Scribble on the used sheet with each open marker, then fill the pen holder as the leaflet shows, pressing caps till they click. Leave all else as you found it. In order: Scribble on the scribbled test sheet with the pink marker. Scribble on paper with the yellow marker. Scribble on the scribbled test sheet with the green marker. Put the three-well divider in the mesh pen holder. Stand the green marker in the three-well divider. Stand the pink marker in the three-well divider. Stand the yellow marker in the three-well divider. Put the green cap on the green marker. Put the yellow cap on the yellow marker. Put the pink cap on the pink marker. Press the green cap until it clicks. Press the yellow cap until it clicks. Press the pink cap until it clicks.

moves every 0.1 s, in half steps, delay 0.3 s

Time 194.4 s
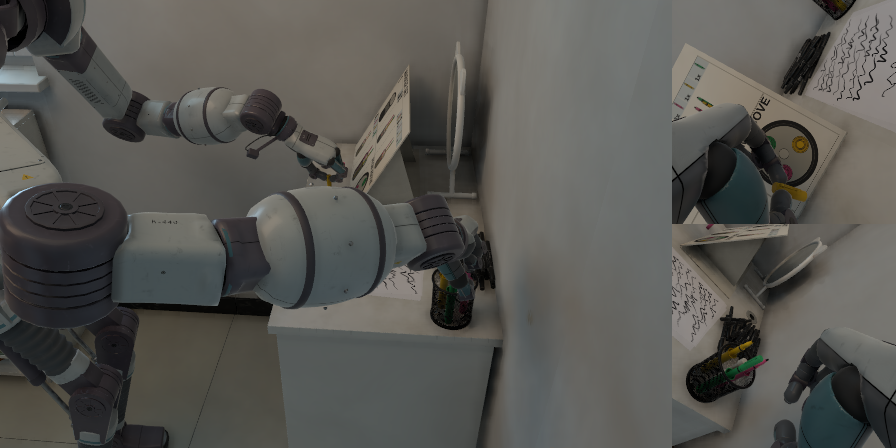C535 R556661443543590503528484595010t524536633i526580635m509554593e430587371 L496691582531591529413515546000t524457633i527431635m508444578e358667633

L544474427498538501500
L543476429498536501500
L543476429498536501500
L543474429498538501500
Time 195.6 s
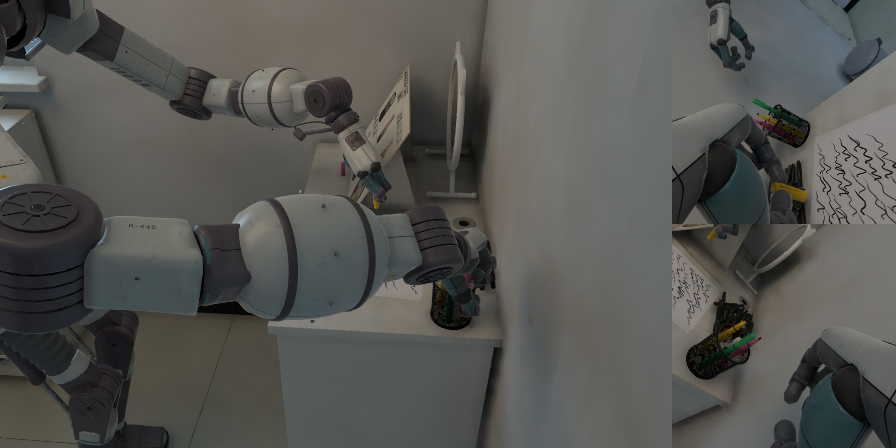C535 R556660436543590500533484593010t524536633i526580635m509554593e427586369 L525674531542591495478516596000t524457633i527431635m508444578e408649625

L545474430498536501500
L545474430499536502500
L546474428500536500500
L546476426500534500500
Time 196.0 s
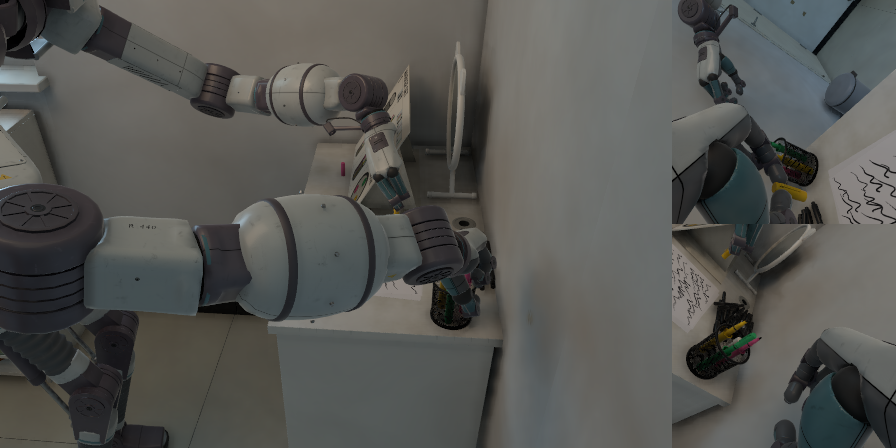C535 R556660436543590500533484593010t524536633i526580635m509554593e427586369 L535668514538591483506516598000t524457633i527431635m508444578e425643612

L549478425502532501500
L551490419502524501500
L549506416500514500500
L538514432
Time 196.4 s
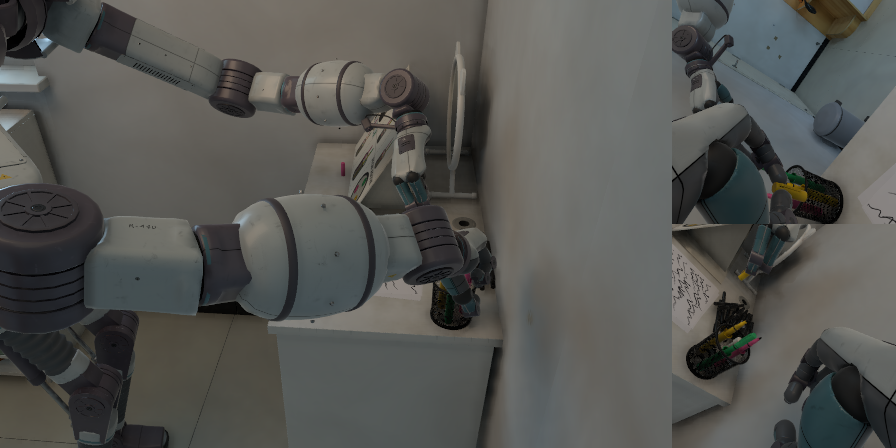C535 R556660436543590500533484593010t524536633i526580635m509554593e427586369 L544664500533591474529516594000t524457633i527431635m508444578e441633592

L528512452502500499500
L515506477
L504504495
hold
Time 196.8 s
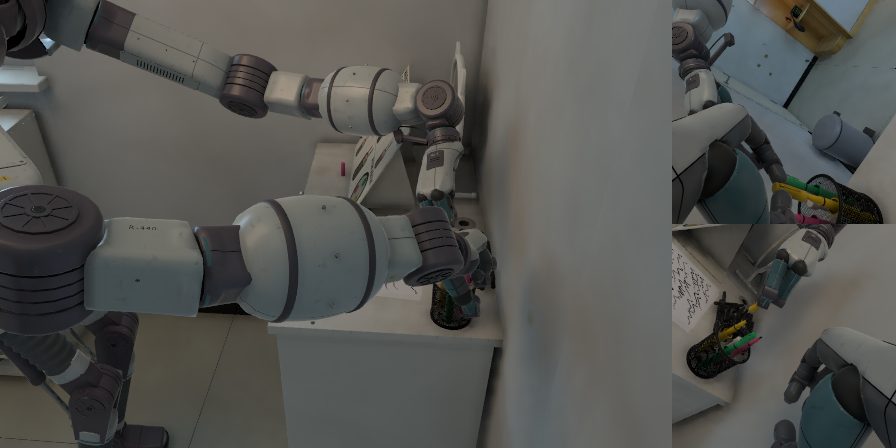C535 R557660436543590500533484593010t524536633i526580635m509554593e427586369 L552666484531591472535517592000t524457633i527431635m508444578e450624572

hold
L501500498499498498500
hold
L497502497499500498500
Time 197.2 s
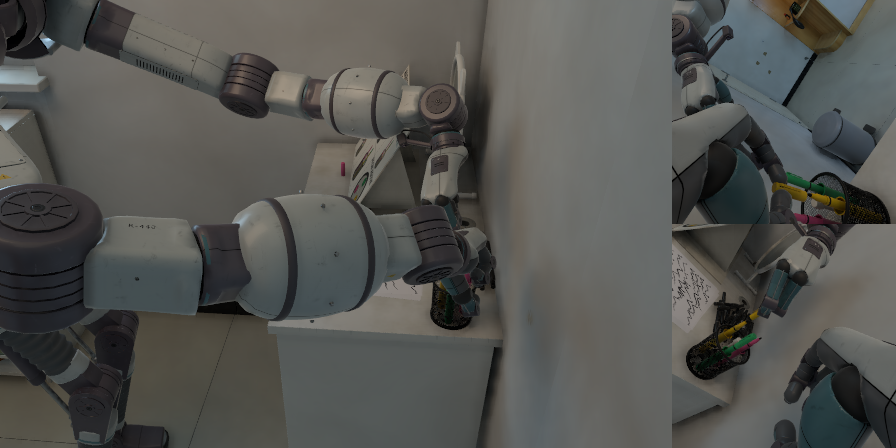C535 R556660436543590500533484593010t524536633i526580635m509554593e427586369 L553666483531591472535516592000t524457633i527431635m508444578e450624571

L497502497497500497500
L497506497497500497500
L499506498
L501508498
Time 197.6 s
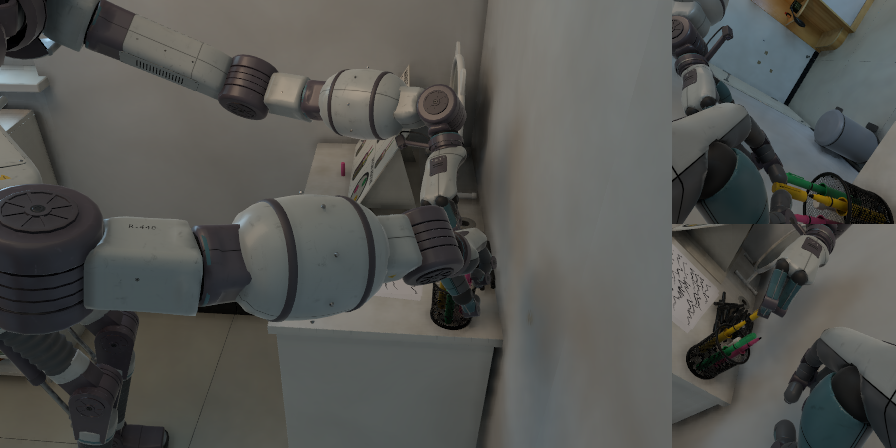C535 R556660436543590500533484593010t524536633i526580635m509554593e427586369 L553666483533590471535517592000t524457633i527431635m508444578e449626572

L501514498
L500520500
L500524500
L500526500
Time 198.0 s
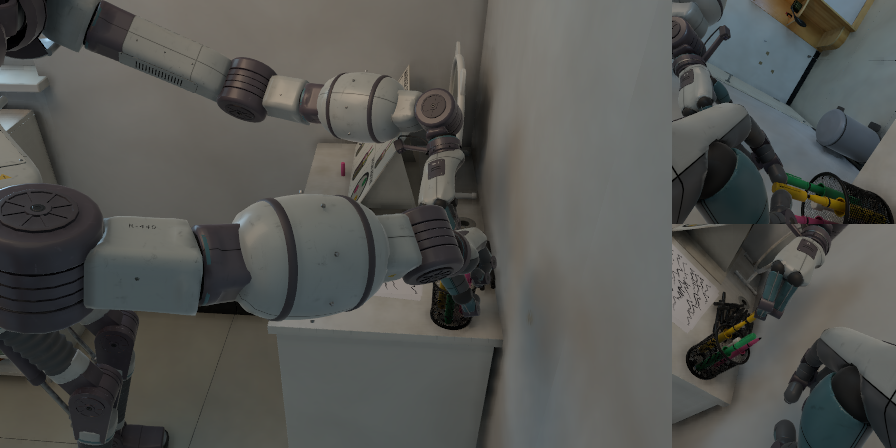C535 R556660436543590500533484593010t524536633i526580635m509554593e427586369 L552669482534589471535517592000t524457633i527431635m508444578e448627571

L500526500
L499518502
L499514502
hold
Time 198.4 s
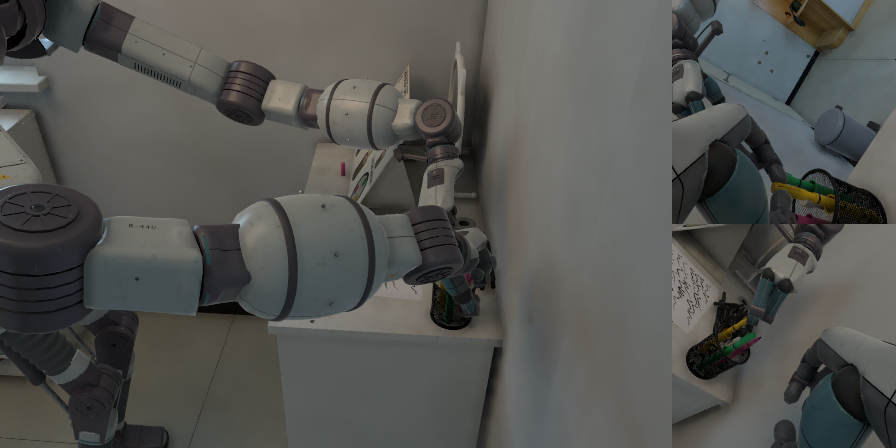C535 R556660436544590500533484593010t524536633i526580635m509554593e427586369 L553673482534589470535517592000t524457632i527431635m508444578e447628570

hold
hold
hold
Lt501495499i501505498
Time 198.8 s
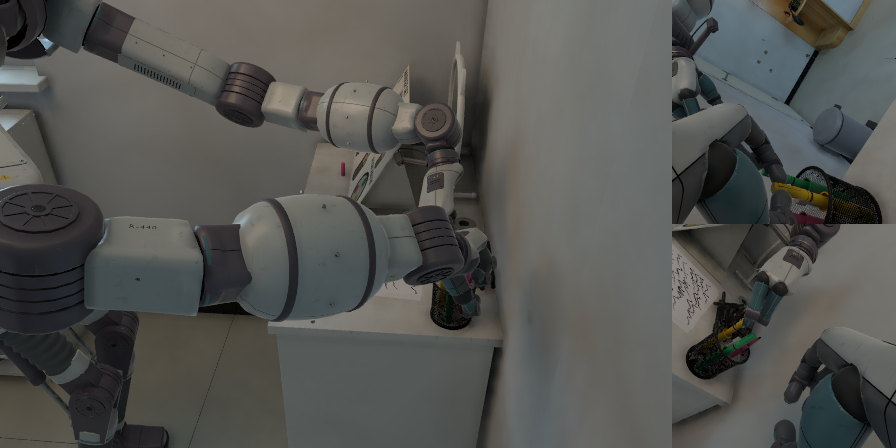C535 R557660436543590500533484593010t524536633i526580635m509554593e427586369 L553674482534589470535517592000t524457633i527431635m508444578e447628570

Lt500499500i500501500
Lt500501500i500499500
hold
Lt500501499i500499499
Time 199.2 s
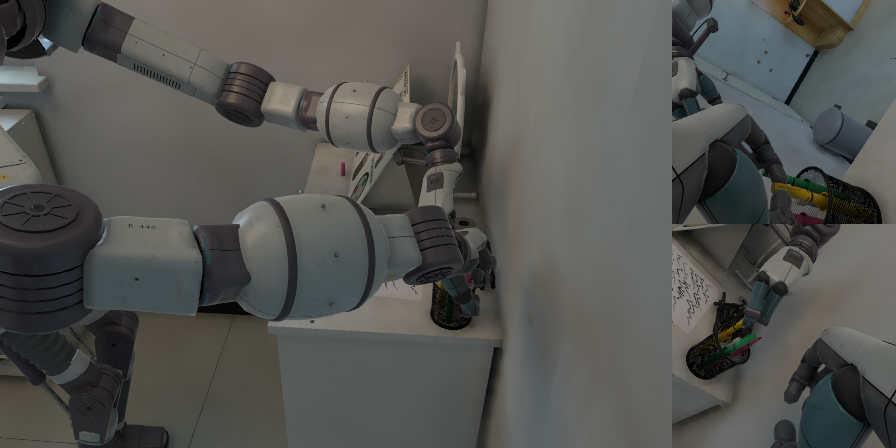C535 R556660436543590500533484593010t524536633i526580635m509554593e427586369 L553674482534589471535517592000t524457633i527431636m508444578e447629570

hold
Lt500503500i499497500
Lt501508500i499490500m500501505
Lt501507501i499491500m500502509
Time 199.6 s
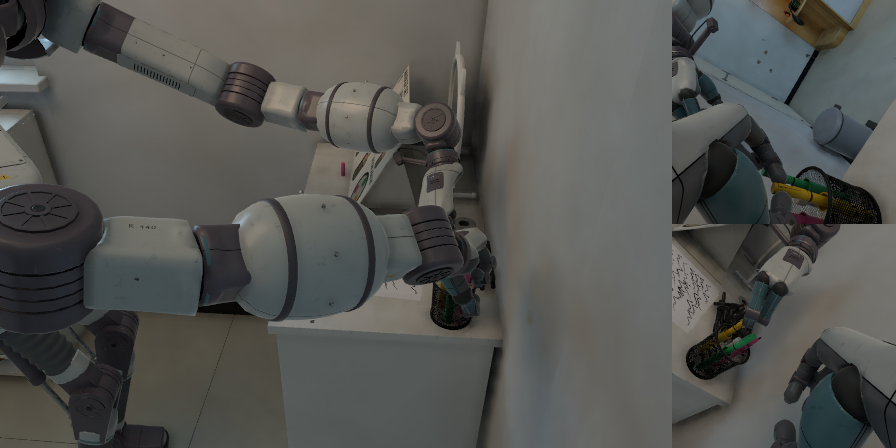C535 R556660436543590500533484593010t524536633i526580635m509554593e427586369 L552674482534589471535517592002t523459632i527429635m508444578e447629570

Lt500503501i499495500m500501511
Lt500499500i500499500
Lt500498500m500499505
Lm500500503
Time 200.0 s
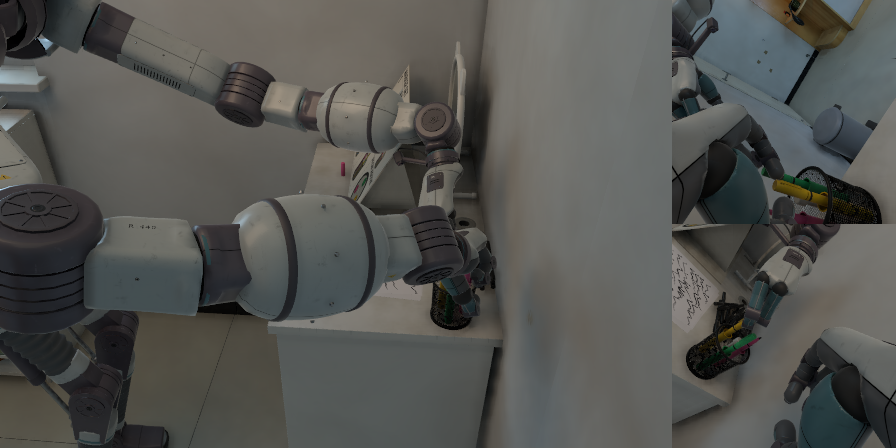C535 R556660436543590500533484593010t524536633i526580635m509554593e427586369 L553674482534589471535517592012t524465633i526420635m508446587e447629570

hold
hold
L497478512500498500500t500501500i500499500
L490458528500494500500
L477462558500488500500
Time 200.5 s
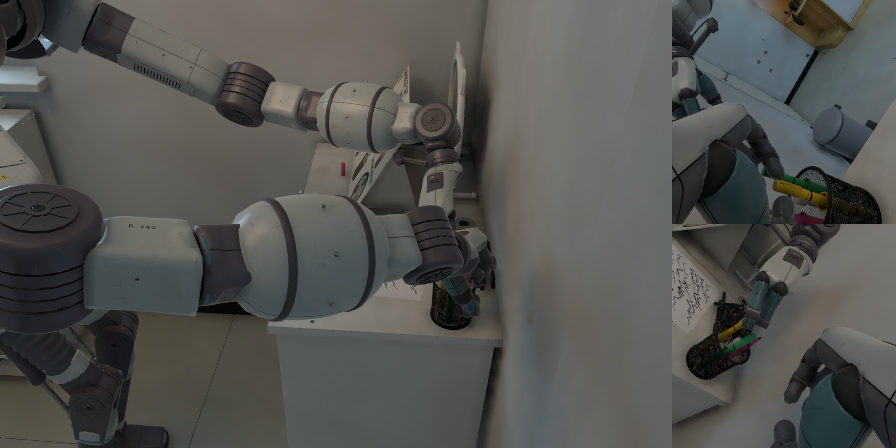C535 R556660436543590500533484593010t524536633i526580635m509554593e427586369 L553674482534589471535517592010t524464633i526420635m508446592e447629570

L463480585500482500500e458540609
L456488595498478499500e447542618
L456488595498478501500
L458486594498478501500
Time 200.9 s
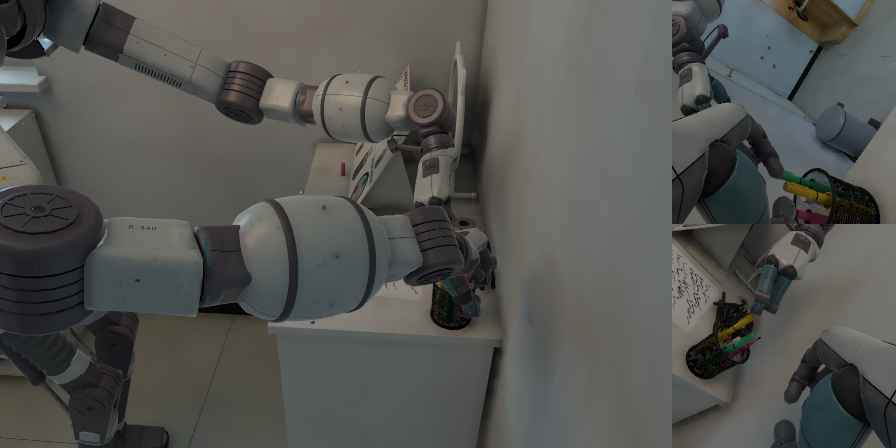C535 R556660436543590500533484593010t524536633i526580635m509554593e427586369 L548667494537589475526516595011t524464633i526419635m508446592e442634586

R499502498 L458488594499478502500
L456490594499480502500
L458490596499480502500
L458496596499478502500
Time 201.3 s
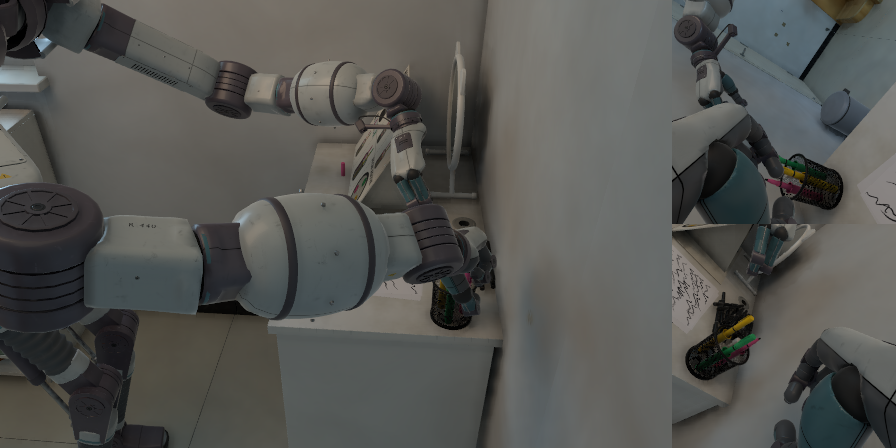C535 R556660436543590500533484593010t524536633i526580635m509554593e427586369 L540665513540589480511517598011t524464633i526419635m508446592e429640609

L460498597499478502500
L458504594499478502500
L458508594500478500500
L458516594500480500500
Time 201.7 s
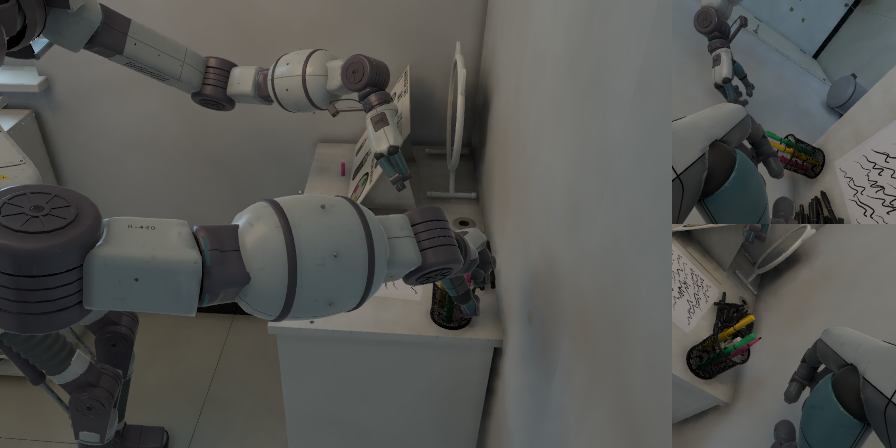C535 R556660436543590500533484593010t524536633i526580635m509554593e427586369 L529663537542590488492517598011t524464633i526419635m508446592e415643627

L460520595499480502500
L461524593499478502500
L461530591500478500500
L461534591500480500500
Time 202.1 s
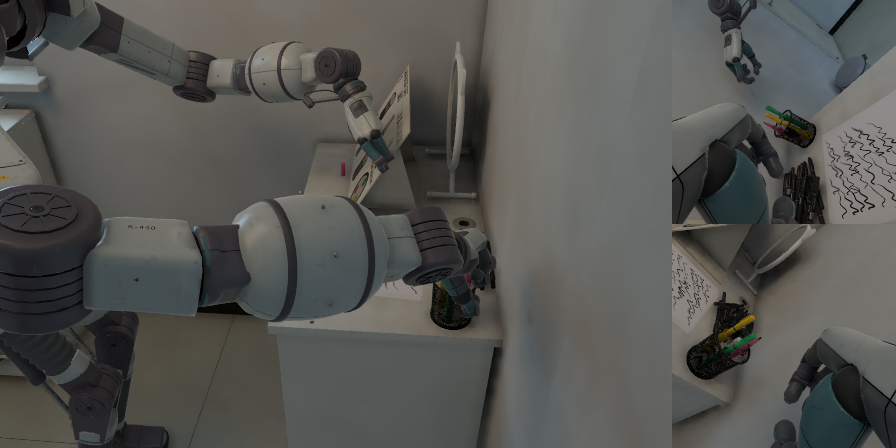C535 R556660436543590500533484593010t524536633i526580635m509554593e427586369 L521665556544590494478517596011t524464633i526419635m508446592e398643642

L461538591502480501500
L462542587502480501500
L463546585500480500500
L463548585500480500500
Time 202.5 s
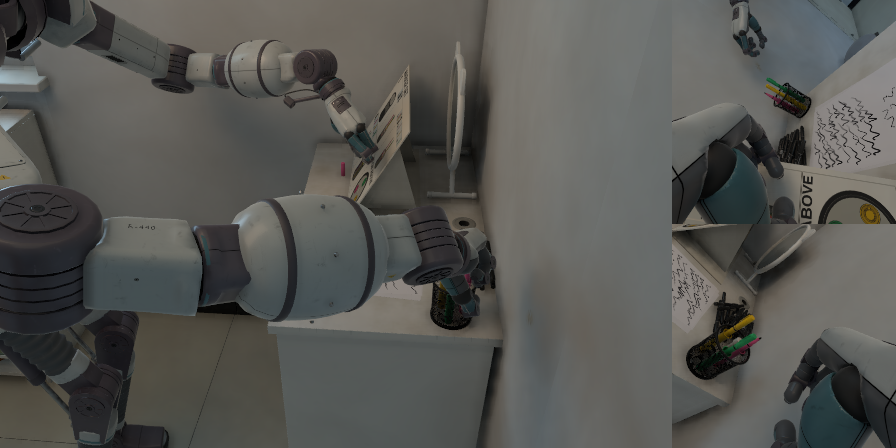C535 R556660436543590500533484593010t524536633i526580635m509554593e427586369 L513672577544590501463517591011t524464633i526419635m508446592e381641653

L462546587499480502500
L462546587502480501500
L465548586502480501500
L463548585500480500500
